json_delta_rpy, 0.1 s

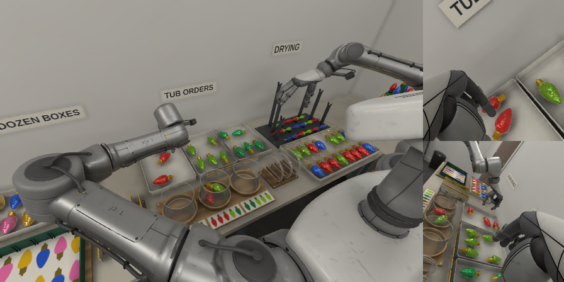R 518 -312 314, 7 16 -99, 38 91 17, 104, tips 9 -10 133, 25 112 135, 7 113 135, -11 113 131. L 680 179 148, -1 0 -100, -100 4 1, 28, tips 14 -21 134, 16 -81 135, 7 -47 80, -11 -43 71. Base. Camera 31 328 685, 69 -37 -62, -46 -89 2

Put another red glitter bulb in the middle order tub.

{"left": {"position": {"x": 15.2, "y": 6.2, "z": -7.6}, "rotation": {"roll": 0.0, "pitch": 0.1, "yaw": 6.5}, "grip": 0.26}}
